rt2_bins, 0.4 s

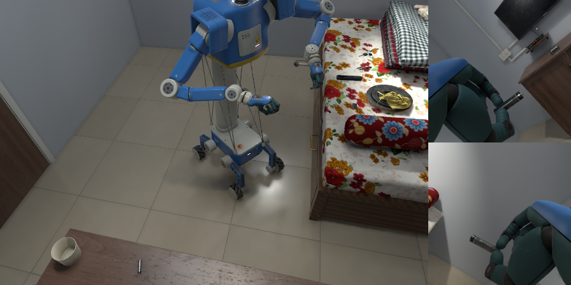R 490 -150 440, 53 32 -78, 67 40 62, 0, tips 18 36 106, 19 56 108, 6 45 63. L 489 151 436, 53 -32 -79, -68 39 -62, 0, tips 18 -35 106, 19 -55 108, 7 -44 63. Base. Camera 1243 -974 1429, -58 36 -73, 58 81 -6

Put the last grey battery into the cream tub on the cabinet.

0 128 128 128 128 128 128 255 128 128 128 128 128 128 128 128 128 128 128 128 128 128 128 255 128 128 128 128 128 128 128 128 128 167 32 95
